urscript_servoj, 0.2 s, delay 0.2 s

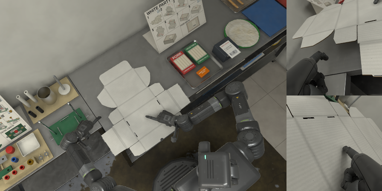R joints 59 39 -99 117 7 -61 69, 408 -70 808, 20 -4 -98, 85 50 15, 62, tips 16 17 107, 27 144 97, 6 44 74, -10 40 66, -21 39 60. L joints 54 32 -35 44 89 -71 -73, 601 295 844, 6 -12 -99, -46 87 -14, 57, tips 16 -16 107, 26 -132 105, 6 -43 74, -10 -40 66, -22 -39 60. Torso joints 326. Base. Camera 52 235 2261, 36 -20 -91, -58 -81 -5
servoj([1.0349, 0.6873, -1.7219, 2.0455, 0.1237, -1.0712, 1.2081]) # right
rq_move(90) # right
set_thumb([0.016, 0.017, 0.107]) # right
set_index([0.027, 0.144, 0.097]) # right
set_middle([0.006, 0.044, 0.074]) # right
set_ring([-0.010, 0.040, 0.066]) # right
set_little([-0.021, 0.039, 0.060]) # right
servoj([0.9488, 0.5610, -0.6137, 0.7602, 1.5525, -1.2351, -1.2799]) # left
rq_move(104) # left
set_thumb([0.016, -0.016, 0.107]) # left
set_index([0.026, -0.132, 0.105]) # left
set_middle([0.006, -0.043, 0.074]) # left
set_ring([-0.010, -0.040, 0.066]) # left
set_little([-0.022, -0.039, 0.060]) # left
set_torso([0.326])
set_base([0.000, 0.000, 0.0000])

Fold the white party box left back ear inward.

servoj([0.9493, 0.6809, -1.7320, 2.0381, -0.1222, -1.1096, 1.2660]) # right
rq_move(91) # right
set_thumb([0.016, 0.015, 0.107]) # right
set_index([0.028, 0.142, 0.099]) # right
set_middle([0.006, 0.044, 0.075]) # right
set_little([-0.021, 0.038, 0.060]) # right
servoj([0.9479, 0.4916, -0.6324, 0.7767, 1.5121, -1.1886, -1.2259]) # left
rq_move(95) # left
set_thumb([0.016, -0.015, 0.108]) # left
set_index([0.026, -0.139, 0.101]) # left
set_middle([0.006, -0.044, 0.074]) # left
set_ring([-0.010, -0.041, 0.066]) # left
set_little([-0.021, -0.039, 0.060]) # left
set_base([0.000, 0.000, -0.0001])
